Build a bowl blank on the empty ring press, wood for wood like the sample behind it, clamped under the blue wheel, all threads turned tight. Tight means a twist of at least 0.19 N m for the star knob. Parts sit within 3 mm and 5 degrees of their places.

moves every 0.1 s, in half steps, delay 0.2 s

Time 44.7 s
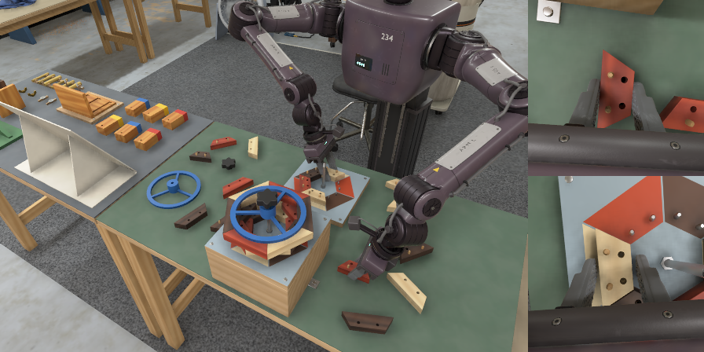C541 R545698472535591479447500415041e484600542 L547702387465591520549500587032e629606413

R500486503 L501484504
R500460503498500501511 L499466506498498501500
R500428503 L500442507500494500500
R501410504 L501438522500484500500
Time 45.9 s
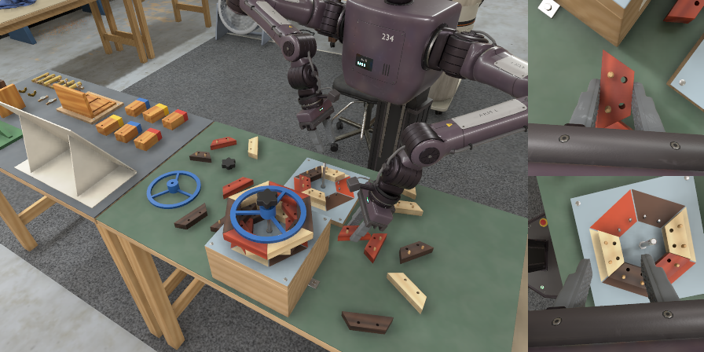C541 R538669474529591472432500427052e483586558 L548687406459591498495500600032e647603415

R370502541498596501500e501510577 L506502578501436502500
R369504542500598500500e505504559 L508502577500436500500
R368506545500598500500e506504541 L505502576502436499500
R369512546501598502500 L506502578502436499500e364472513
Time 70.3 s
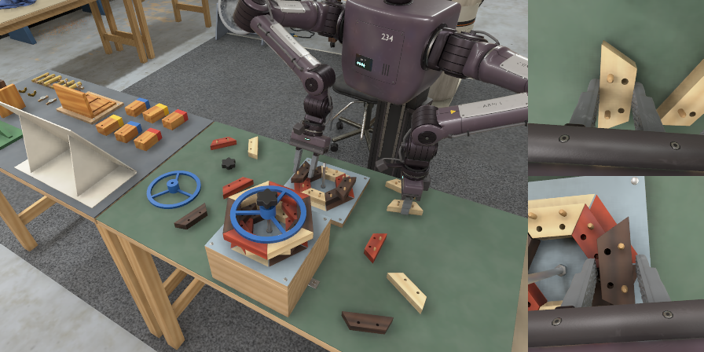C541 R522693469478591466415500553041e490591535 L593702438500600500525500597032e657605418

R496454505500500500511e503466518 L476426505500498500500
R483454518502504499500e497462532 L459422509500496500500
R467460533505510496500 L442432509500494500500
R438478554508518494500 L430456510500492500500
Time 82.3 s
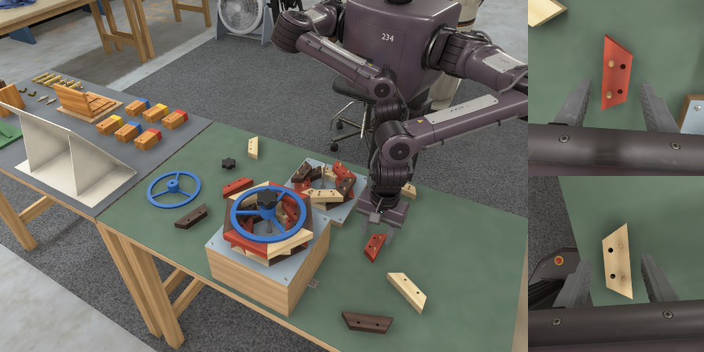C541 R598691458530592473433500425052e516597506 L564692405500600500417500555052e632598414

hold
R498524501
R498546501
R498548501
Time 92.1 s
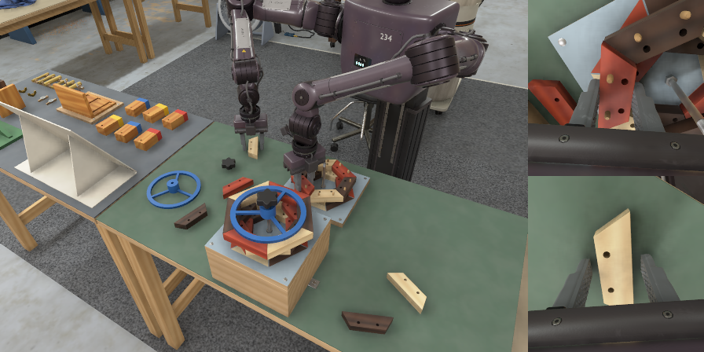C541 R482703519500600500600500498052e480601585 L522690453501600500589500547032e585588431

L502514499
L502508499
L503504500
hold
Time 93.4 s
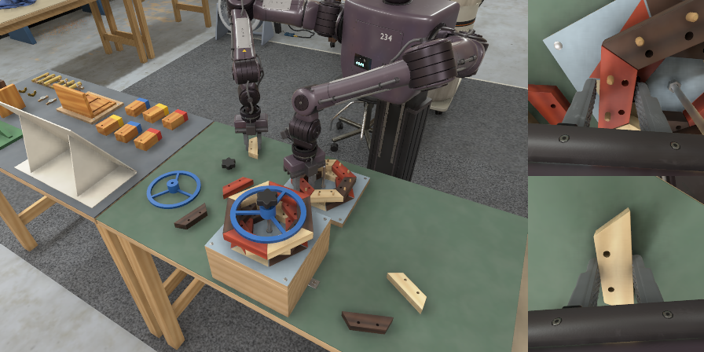C541 R483702519500600500600500499032e480601585 L522694453500600500589500547041e584590431

R503474498500498500500 L503476500500500500508
R508446497500494500500 L502462499500498500500
R514424492500486500500 L501454494500494500500
R530422477500464500500e505458484 L497468480501482502500
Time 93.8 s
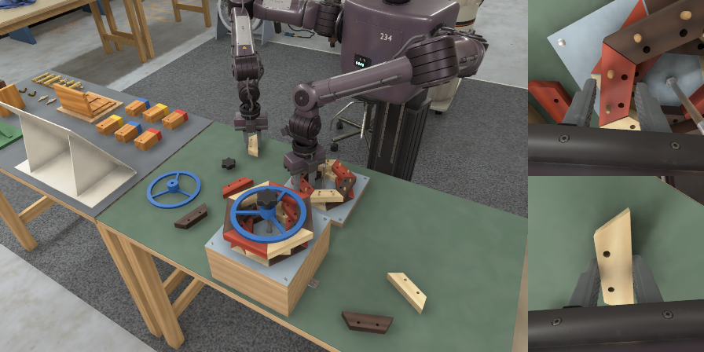C541 R483698518500600500600500500032e480601586 L522690453500600500588500547041e585588431

R545432461501442502500 L490490460501468502500
R559460445501424502500 L481500439500450500500
R570486437502410499500 L477504430500440500500
R575498436502404499500e504472412 L480516440500448500500
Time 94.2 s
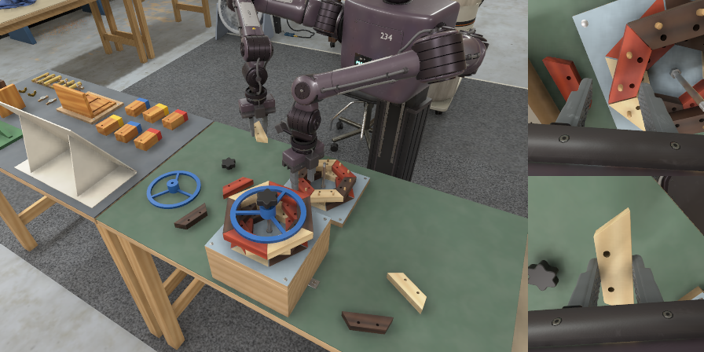C541 R490682512499600499594501533032e481593583 L520684447500600500578500563049e587586431

R575500436500404500500e510470410 L486526458498462501500
R576500438500404500500e515476411 L494528479498480501500
R576500438499404498500e522480410 L501526494
R575500436499404498500e529480413 L503516500
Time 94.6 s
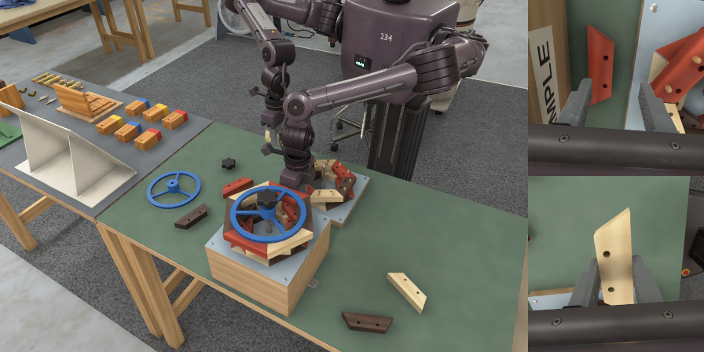C541 R506681498500600501548500588032e482587564 L515687435500600500551500586049e585591430

R571502439498406501500e533480417
R560504447498420501500e534486429
R547508459500438500500e527490447 L503500500
R529512475499462498500
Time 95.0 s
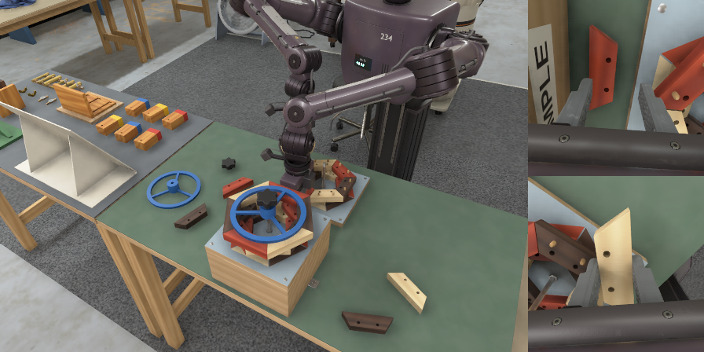C541 R522681484499600500477500597032e488583545 L515690434500600500551500586049e585593430

R514514489499482498500
R506510498 L500502503500498500500
hold
R500502503 L502500503500500500500
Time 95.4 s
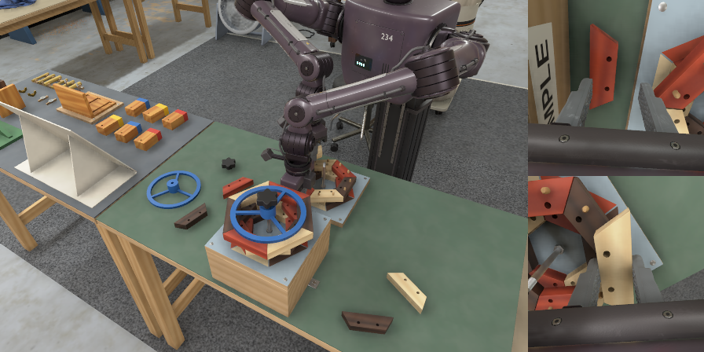C541 R528684479500600500453500588032e492583536 L516690434500600500551500586049e585593430

hold
hold
hold
R500502503
L500502503
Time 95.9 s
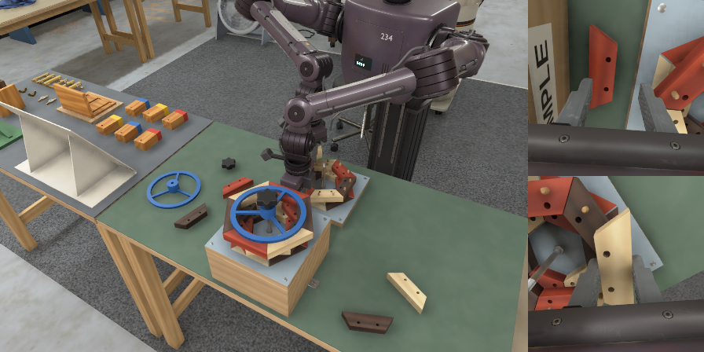C541 R528684479500600500453500589032e492583536 L516690434500600500550500586049e585593430

hold
hold
L502502499498500501500
R501504504500498500500 L498510491488502507500
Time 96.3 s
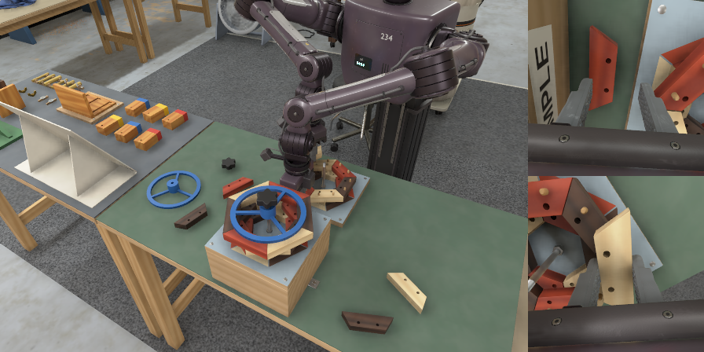C541 R527684479500600500454500589032e492583536 L515690434500600500550500586049e585593430

R501508504 L495520486477502512500
R501512502 L494524489480500513500
R501514502 L496528491486500508500
R501516502 L498530494
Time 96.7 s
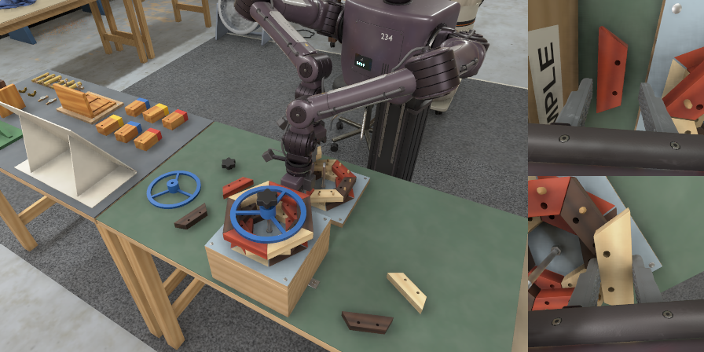C541 R527685479500600500453500588032e492583536 L514693432494599489551512585049e585593429

R501518502 L500530500
R501514502 L502528503
L501522502503500500500
L501514502
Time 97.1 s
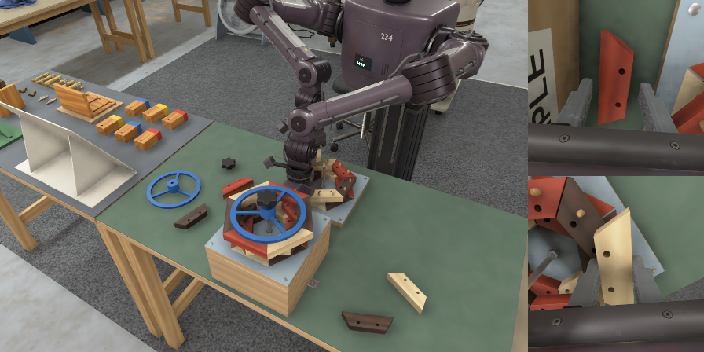C541 R527688479500600500453500588032e492585535 L514699431492599485550517585049e584596429

L503506500500500500500
hold
L501500502
R501504502501500502510
R501504502501500502509
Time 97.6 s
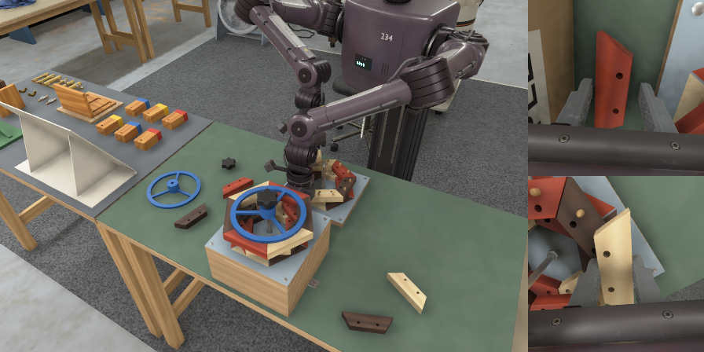C541 R527688479500600500453500588032e492585535 L514702431492599486550516585049e584598429

hold
hold
hold
R504496502
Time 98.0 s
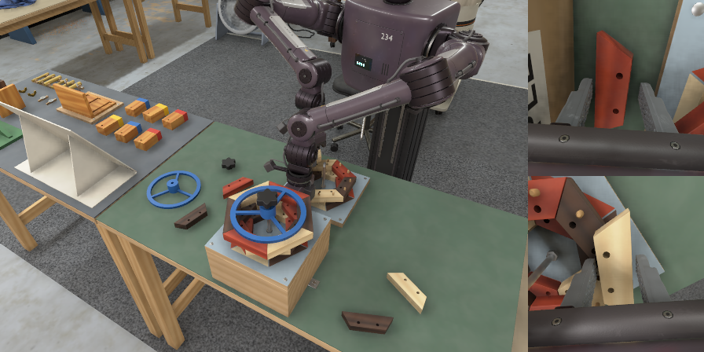C541 R527688479500600500453500588042e492585534 L514702431492599486550516585049e583598429

R503488500
R501472502
R497460500498500501511
R482464493497498502500
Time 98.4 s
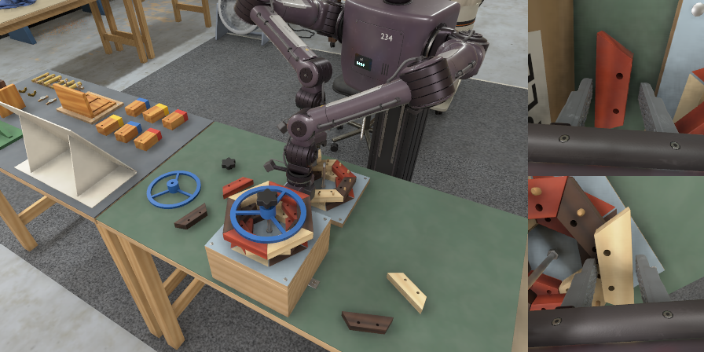C541 R527687479500600500453500588041e492585535 L514702431492599486550516585049e583598429

R464474485498496504500
R434486469496494508500e506482505
R410496458496492511500e506488501
R397500453494490512500e503496498
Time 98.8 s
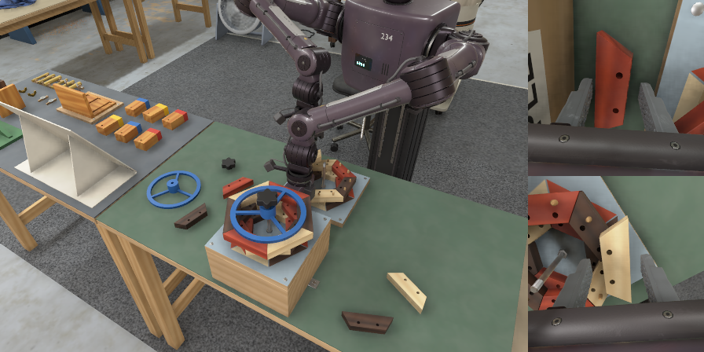C541 R523679477498600499451500587052e492581538 L514701431492599486550516585049e584598429

R391502449492490513500e504500495
R389504449491490514500e504504489
R389508449490490513500e504510485
R387514447490490513500e502522479
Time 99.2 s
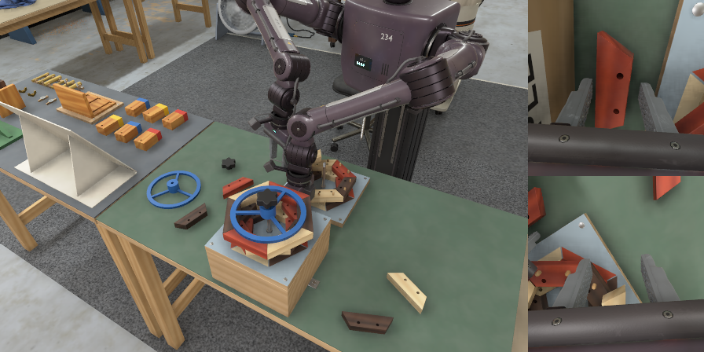C541 R501679466490599494445500584052e493579537 L514702431492599486550516585049e584598429

R387522447488490514500e493542478
R389528446488490514500e491558474
R390532448490490513500e496566468
R390532448490490513500e504570462
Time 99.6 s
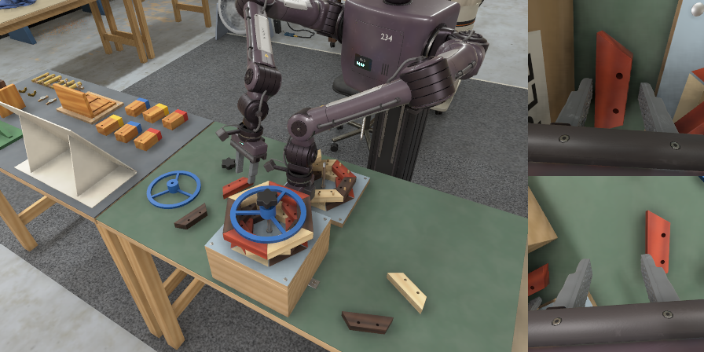C541 R475681454481597485439500579052e493585533 L514702431492599486550516585049e584598429

R394532450490490513500e513576455
R409528456490492513500e522574453
R428522464490494510500e529566455
R457514480
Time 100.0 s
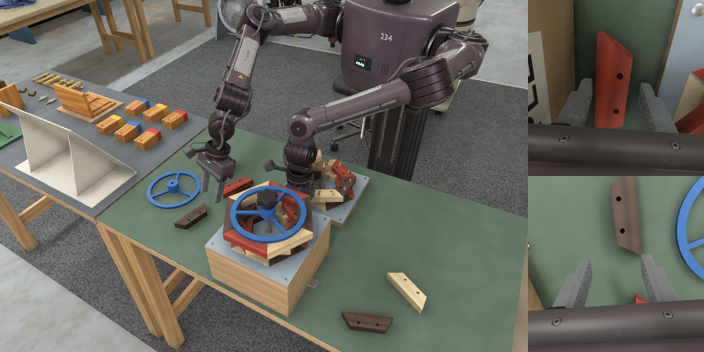C541 R450688442474594477433500574052e493600526 L514702431492599486550516585049e584598429

R483508490497498502500
R498502497
R502502503
hold
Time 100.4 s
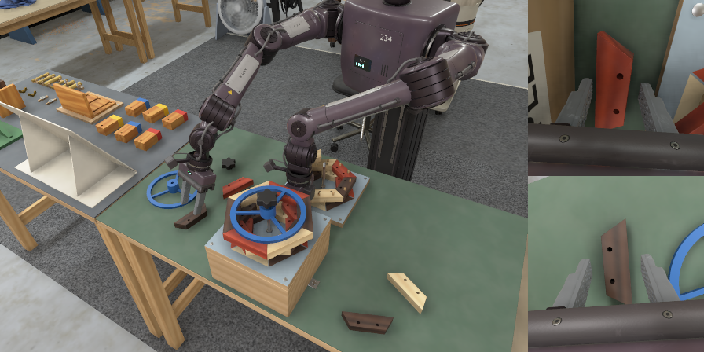C541 R439691436471592472431500572052e498610519 L514702431492599486550516585049e584598429

hold
hold
hold
R506500505
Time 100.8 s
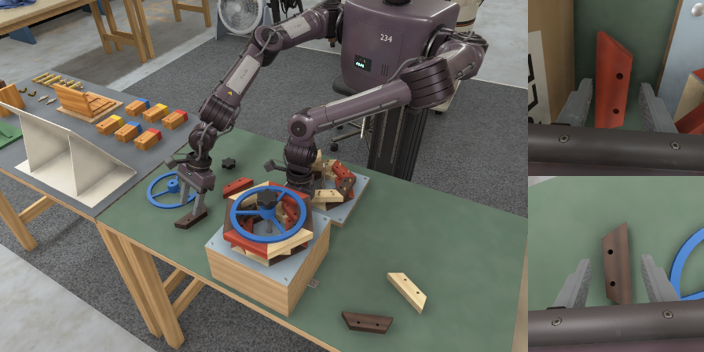C541 R439691436471591472431500572052e498610519 L514702431492599486550516585049e584598429

R508500507
hold
hold
hold
L501502502500500500460
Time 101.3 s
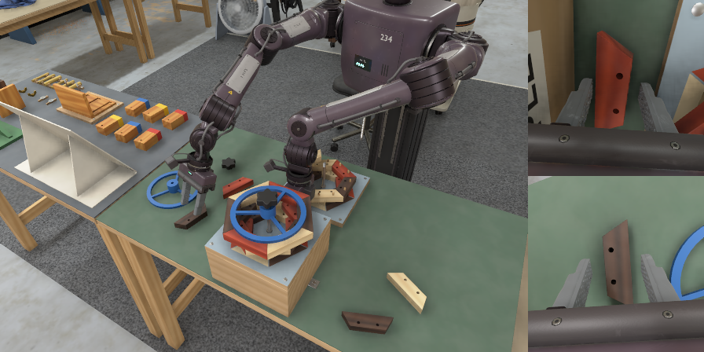C541 R439691436471591472431500572052e497609520 L514702431492599486550516585049e584598429

L501500502500500500460
L501500502500500500460
hold
L504502502500500500462
hold
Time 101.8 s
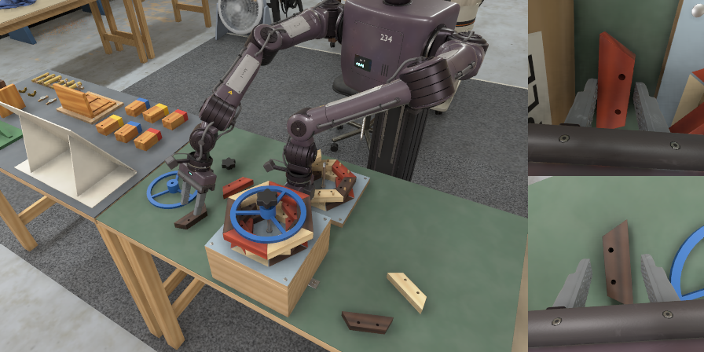C541 R439691436471591472431500572052e497609520 L513701431492599486550516585034e584598429

L504504502502500499500
L505504506506500495500
L507504510512500493500
L507504512514500492500
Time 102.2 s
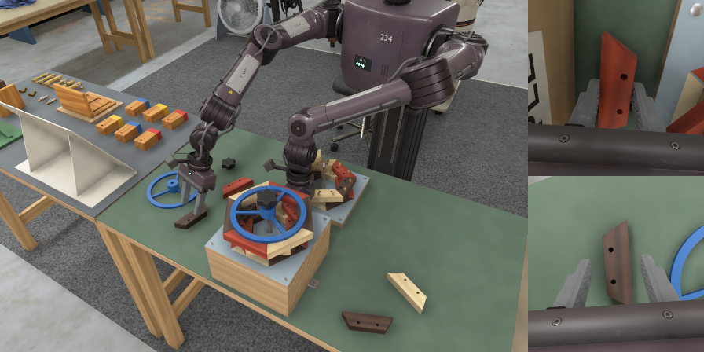C541 R439691436471591472431500572052e497609520 L514701431493599487551515585033e584598429

R504500505 L507498512514500492500
L507484510511500494500
L506466508506500495500
L507450510503500498500e502466506
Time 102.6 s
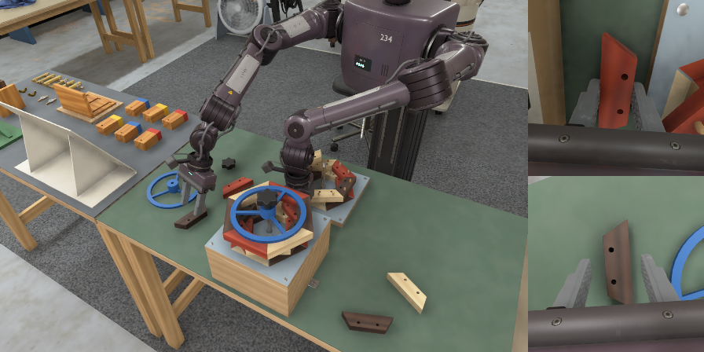C541 R439692436471591472431500572052e497609520 L515701434499600497551503586032e583599430

L510446513502500499500
L507456510
L509468508
L518466514
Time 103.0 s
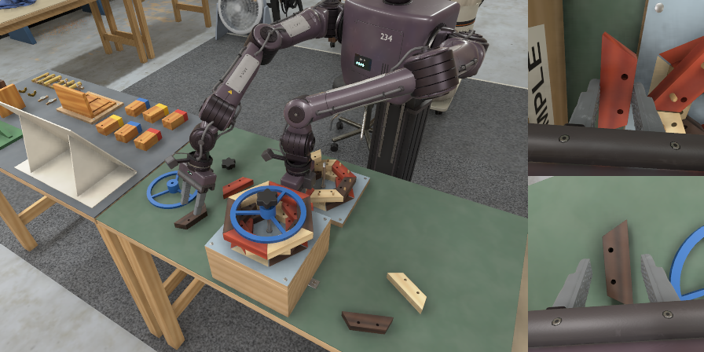C541 R439691436471591472431500572052e497609520 L516690436500600500551500586032e585593430

L530462523500502500500
L541476531
L543494533500502500500
L529504525
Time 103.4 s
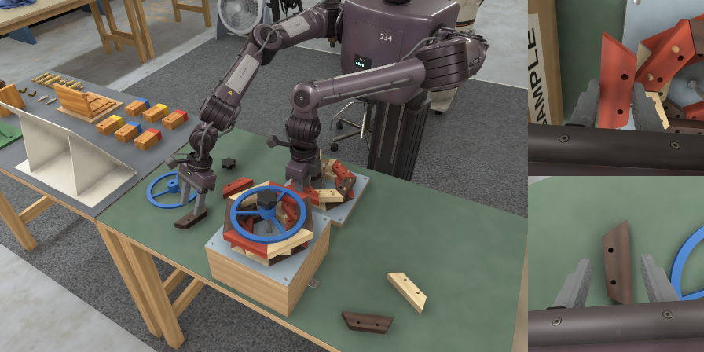C541 R439692436471591472431500572052e497609520 L520682439500600500552500585032e589588428

L515506514
hold
hold
hold
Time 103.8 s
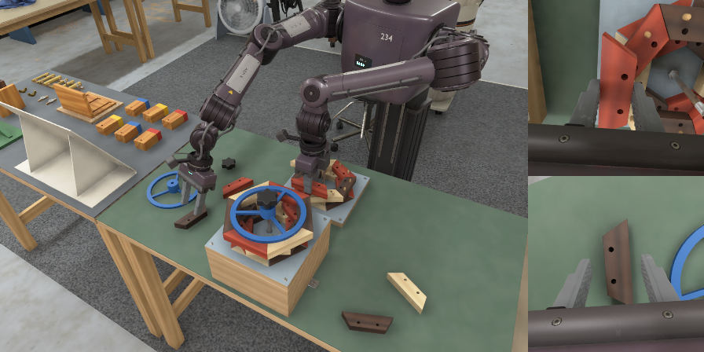C541 R439691436471591472431500572052e497609520 L526683444500600500552500585032e593587426

hold
R503522508 L504504502500502500500
R503544508 L504508502
R502548506 L502512503
R502538503500500503500 L501514502
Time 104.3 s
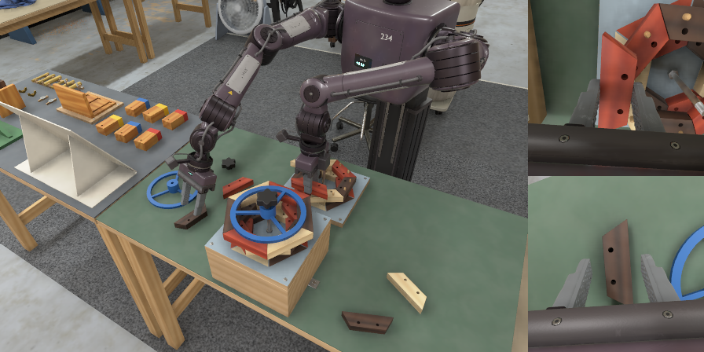C541 R439693437471591472431500572052e497610520 L526683444500600500553500585032e593587426

R502522503 L501518502
L504518502
L504512502
R505500506
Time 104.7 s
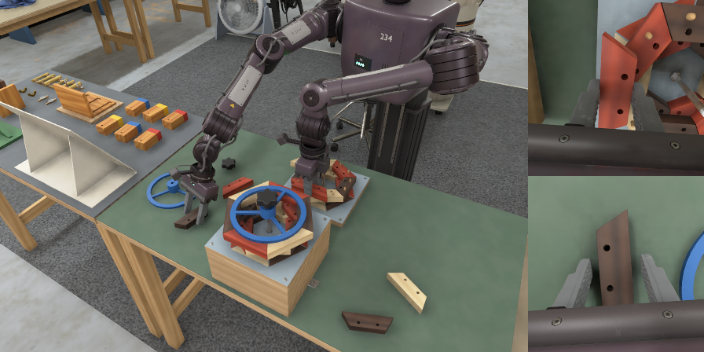C541 R439701437470591472431499572052e499616518 L526685444500600500553500585032e593589426

hold
hold
hold
hold
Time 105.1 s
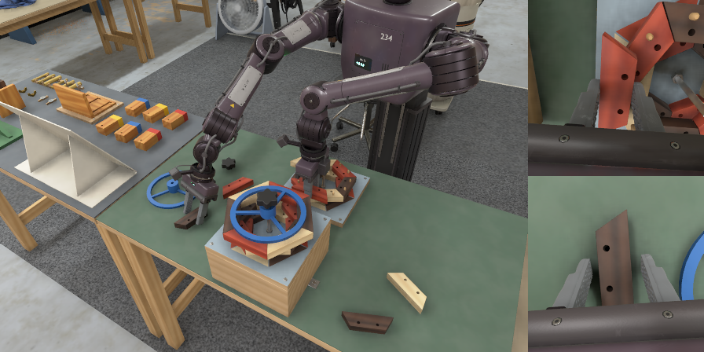C541 R439701437470591472431499572052e499616518 L526687444500600500553500585032e592589426

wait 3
R502500503500500500460 L502504503500500500510
R502500503500500500460 L502504503500500500509
R504500505500500500460
hold
R502500506500500500460
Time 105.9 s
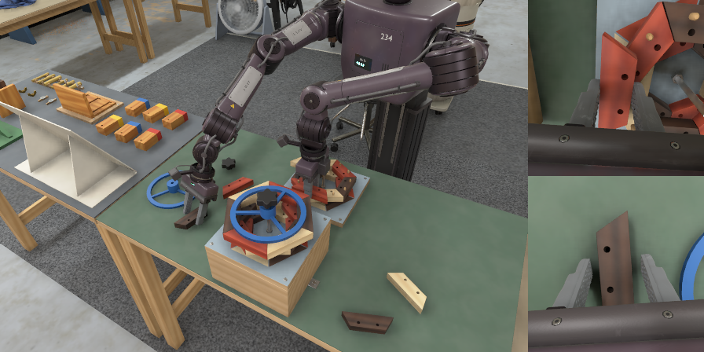C541 R439701436470591472431499572051e499616518 L526687444500600500553501585032e592589426

R502500506500500500468
hold
hold
R504494505 L501494502
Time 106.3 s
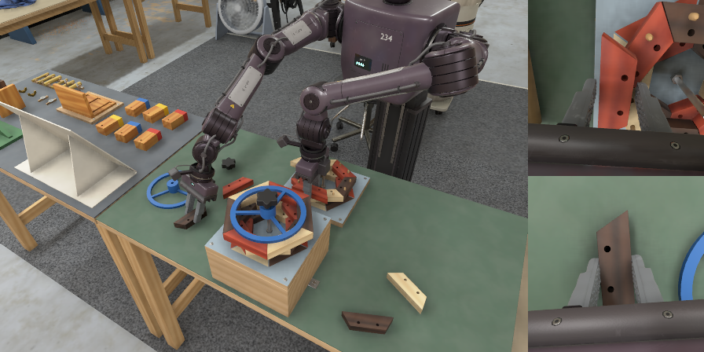C541 R439701437470591472431499572032e499616518 L526687444500600500553500585041e592590426

R504484505 L501484502
R508460507 L503462498500500500511
R513428508497498500500 L506432491501498502500
R532412516499492498500 L509420473502496503500
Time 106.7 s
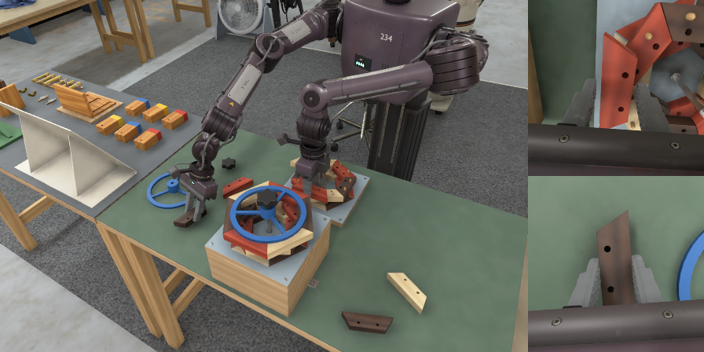C541 R439699437470591472431499572032e499615518 L526685444500600500553500585041e593589426

R561410524502482499500e465432557 L516432445505494506500
R589430528500474500500 L522456416504490509500
R607462532500470500500 L526482395507486512500e562498479
R619488535502466499500 L526498382508486514500
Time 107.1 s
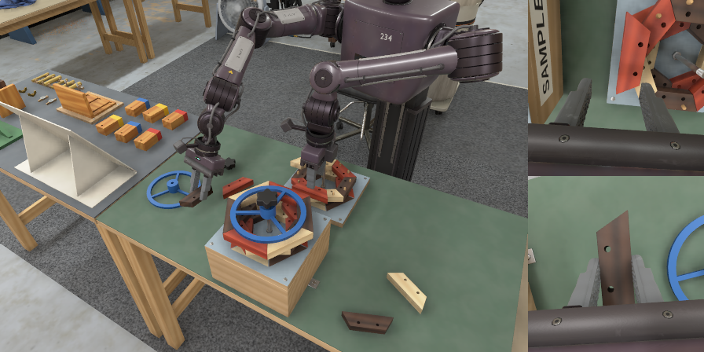C541 R448680440473591468424500565032e491600529 L528669434496600502550500587052e601582424

R625500539502464499500 L529502375506486515500
R629504541502464499500 L530502374506484515500
R627506542502464499500 L530500377505484514500
R627504542502464499500e497484522 L530504377504484515500
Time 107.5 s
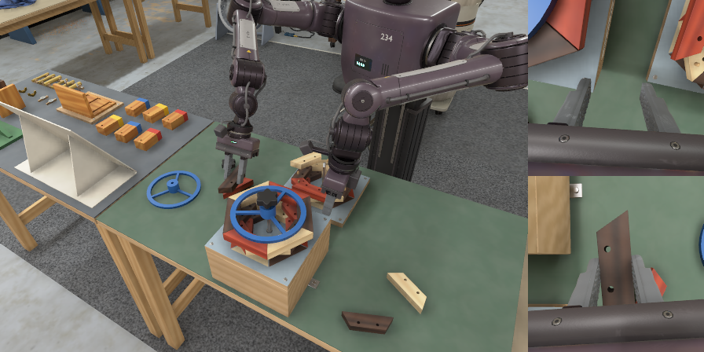C541 R474676448482591463410500543032e485593545 L535668408485599507540500592052e616584419

R627504542502464499500e501482514 L529510375505484516500
R617506539502466499500 L529528375505484516500
R600512532502470499500 L527558377502484516500
R571516524500478497500 L523580388501486514500
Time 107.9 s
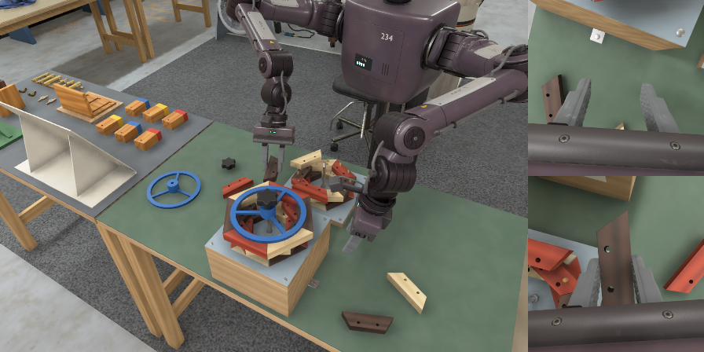C541 R502676457492591459402499517032e483589551 L541669379472596509528499596052e623589416

R541522514500488497500 L520592404501488512500
R519520508 L514580432500490510500
R506510505500498500500 L506552465499494506500
L502524489500498503500
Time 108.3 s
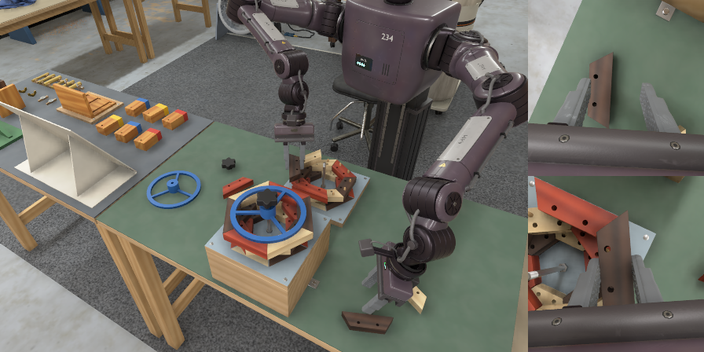C541 R516680461499591459400500504032e483590551 L547687355462592508518499598052e617602414

R501500504 L500508500
hold
hold
hold
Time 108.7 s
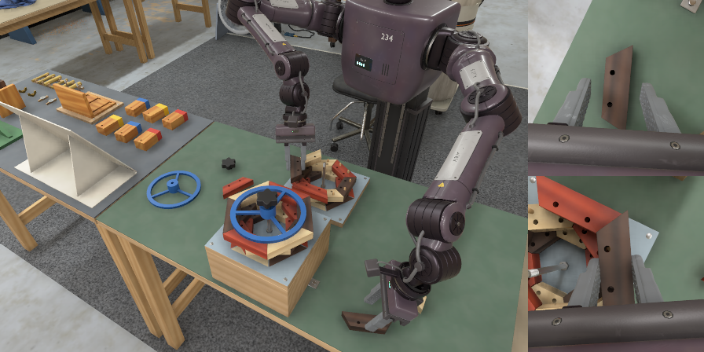C541 R516680461499591459400500503032e483591551 L547691351460591507517500599052e613608414

hold
hold
R497502502 L500500510
hold
hold
